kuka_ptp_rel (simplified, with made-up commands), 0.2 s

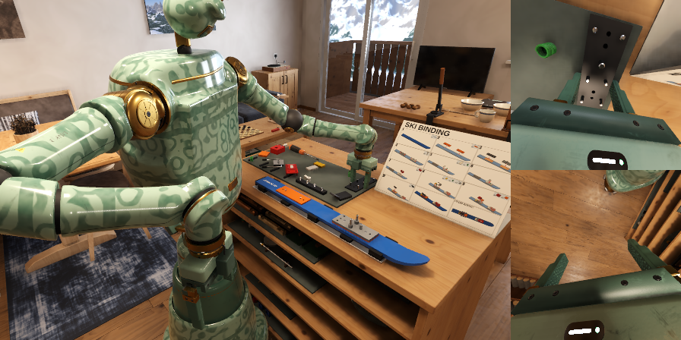R joints 11 88 -29 134 100 -90 73, 282 -371 175, 1 0 -100, -1 100 0, 110. L joints 38 36 -21 53 73 -101 -96, 488 471 20, 0 0 -100, 87 -50 0, 53. Torso joints 439. Base. Camera 534 -732 653, -35 83 -44, 93 37 -4

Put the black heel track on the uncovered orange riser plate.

R: PTP_REL {A1 -0.05, A2 0.12, A3 -0.03, A4 0.02, A5 -0.05, A6 0.18, A7 -0.07}
L: PTP_REL {A1 -0.66, A2 1.14, A3 0.67, A4 3.67, A5 2.04, A6 -3.46, A7 2.90}
L: GRIP(43.1)
